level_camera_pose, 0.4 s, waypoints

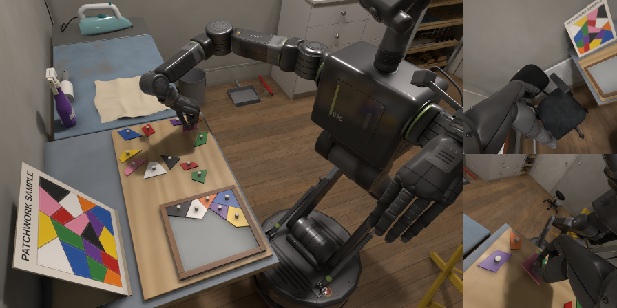R -122 754 907, 0 100 0, 93 0 37, 0, tips 15 37 125, 16 60 125, 6 44 67, -10 41 60, -21 40 54. L 291 422 313, 0 100 0, 80 0 60, 96, tips 15 12 123, 21 -106 124, 4 -106 125, -13 -107 122, -28 -104 102. Camera 819, 3 71 71, 100 -5 0
R469688477500600500593500537000t500500500i500500500m500500500r500500500l500500500 L573606328500600500580500560096t500500500i500500500m500500500r500500500l500500500

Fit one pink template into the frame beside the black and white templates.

R470687447500600500599500487000t500507498i501493498m500501499r500501499l501500501
